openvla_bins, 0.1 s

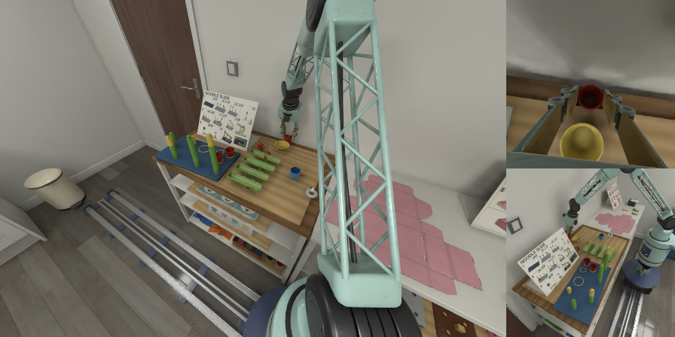R 238 -222 1124, 14 53 84, 87 34 -35, 53. Base. Head -20 43. Camera 666, 0 -73 -68

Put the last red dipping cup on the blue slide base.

126 123 120 130 124 124 72 128 128 128 128 128
